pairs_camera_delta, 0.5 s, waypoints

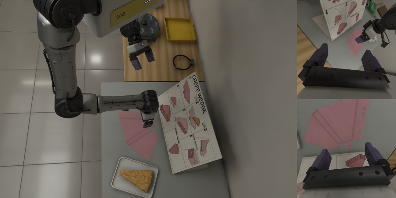R -19 83 1161, -14 43 89, -24 -89 39, 94. L -19 -174 1145, 38 88 29, -59 47 -65, 94. Base. Camera 1190, 14 -43 -89

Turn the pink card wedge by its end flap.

R: position x=+0 y=-1 z=+0 rotation rx=+0.0 ry=+0.1 rz=+0.0 | L: position x=+1 y=-1 z=+0 | base forward=+0 left=+0 turn_left=+2.9
